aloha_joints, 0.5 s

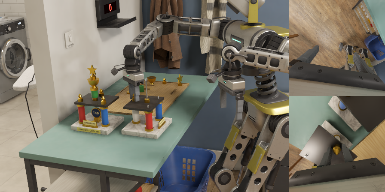R joints 99 23 -112 72 -76 75 30, 538 -136 146, 0 0 -100, 27 -96 0, 32. L joints 122 88 -111 128 97 -98 40, 308 350 229, 0 0 -100, 0 -100 0, 110. Torso joints 414. Base. Camera 937 1616 793, -23 -91 -34, -96 26 -5
[2.123, 1.542, -1.935, 2.236, 1.701, -1.708, 0.701, 1.00, 1.731, 0.402, -1.963, 1.260, -1.322, 1.310, 0.519, 0.29, 0.414, 0.000, 0.000, 0.000]

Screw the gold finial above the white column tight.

[2.124, 1.542, -1.935, 2.236, 1.701, -1.708, 0.701, 1.00, 1.732, 0.402, -1.964, 1.260, -1.321, 1.308, 0.552, 0.00, 0.414, 0.000, 0.000, 0.000]
